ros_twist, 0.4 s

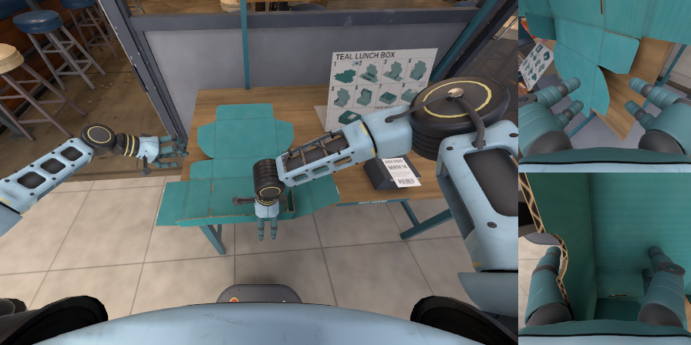R 362 -19 791, 4 0 -100, 100 7 4, 112, tips 19 -67 132, 19 66 131, -19 66 131, -19 -66 131. L 546 265 871, 35 -68 -65, 1 69 -72, 60, tips 19 38 120, 19 -38 120, -19 -38 120, -19 38 120. Base. Head 0 54. Camera 123 1 1356, 58 0 -81, 0 -100 0

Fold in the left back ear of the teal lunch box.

right_twist: {linear: {x: 0.000, y: 0.000, z: 0.000}, angular: {x: 0.00, y: 0.00, z: 0.00}}
right_gripper: {position: 0.112}
right_thumb: {thumb_x: 0.000, thumb_y: 0.000, thumb_z: 0.000}
right_index: {index_x: 0.000, index_y: 0.000, index_z: 0.000}
right_middle: {middle_x: 0.000, middle_y: -0.002, middle_z: -0.001}
right_ring: {ring_x: 0.000, ring_y: 0.004, ring_z: -0.001}
left_twist: {linear: {x: 0.055, y: -0.008, z: -0.084}, angular: {x: -0.04, y: 0.02, z: 0.05}}
left_gripper: {position: 0.060}
left_thumb: {thumb_x: 0.000, thumb_y: 0.000, thumb_z: 0.000}
left_index: {index_x: 0.000, index_y: 0.000, index_z: 0.000}
left_middle: {middle_x: 0.000, middle_y: 0.000, middle_z: 0.000}
left_ring: {ring_x: 0.000, ring_y: 0.000, ring_z: 0.000}
cmd_vel: {linear: {x: 0.000, y: 0.000}, angular: {z: 0.000}}
head: {pan: 0.00, tilt: 0.00}
